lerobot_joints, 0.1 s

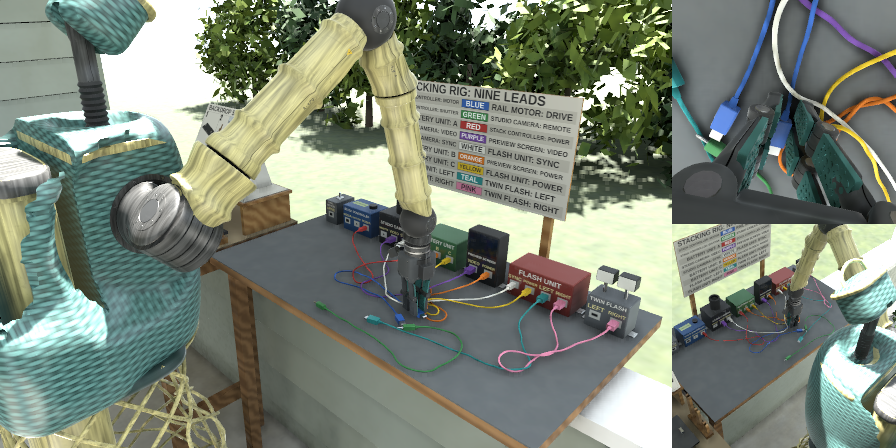R joints 135 10 -7 118 -8 -15 102, 623 -336 25, 0 0 -100, 96 -28 0, 16. Torso joints 657. Base. Camera -338 -1051 739, 64 67 -38, 71 -70 -2
{"j1.pos": 134.7, "j2.pos": 10.1, "j3.pos": -7.0, "j4.pos": 118.4, "j5.pos": -8.3, "j6.pos": -15.4, "j7.pos": 102.2, "grip.pos": 14, "t1.pos": 657.1, "forward.pos": 0.0, "left.pos": 0.0, "turn_left.pos": 0.0}

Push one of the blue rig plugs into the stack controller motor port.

{"j1.pos": 135.7, "j2.pos": 10.0, "j3.pos": -7.2, "j4.pos": 119.7, "j5.pos": -8.2, "j6.pos": -15.1, "j7.pos": 102.0, "grip.pos": 0, "t1.pos": 657.1, "forward.pos": 0.0, "left.pos": 0.0, "turn_left.pos": 0.0}
